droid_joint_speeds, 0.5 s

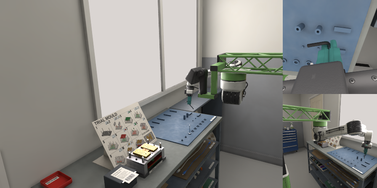R joints 84 108 -100 113 103 -69 7, 750 -298 130, 7 3 -100, 31 -95 -1, 5. Torso joints 385. Base. Camera -3 1361 717, 58 -77 -26, -81 -59 -6

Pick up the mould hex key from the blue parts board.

[0.38, -0.34, 0.14, 0.33, -0.24, 0.58, -0.38, 1.00, 0.000, 0.000, 0.000, 0.000]
